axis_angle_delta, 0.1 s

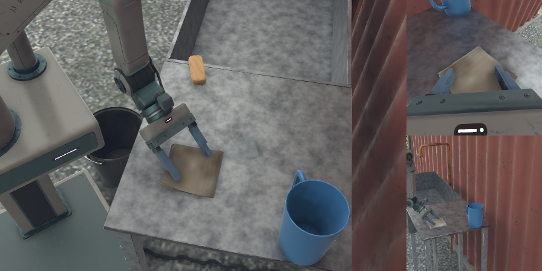R 322 354 26, 79 12 -60, 15 -99 0, 80. Camera 781 82 825, -51 33 -80, 55 84 0

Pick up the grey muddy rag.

position: 0.4 0.1 -1.1; rotation: 0.56 -0.09 0.82 0.2
